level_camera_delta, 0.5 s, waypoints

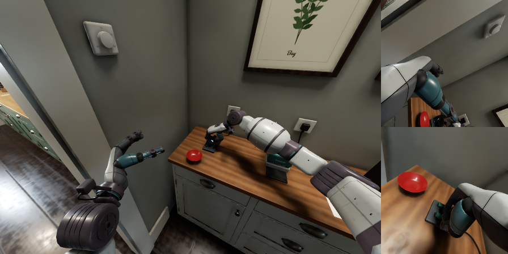R 152 560 667, 0 100 0, -87 0 50, 0, tips 24 48 133, 28 65 136, 8 54 93. L -156 296 360, 67 -8 74, 74 -4 -68, 119, tips 21 13 152, 30 -130 154, 6 -130 154. Camera 607, 0 54 84, 100 0 0

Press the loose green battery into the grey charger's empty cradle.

R500512500t500502499i500497499m500500496 L500500500
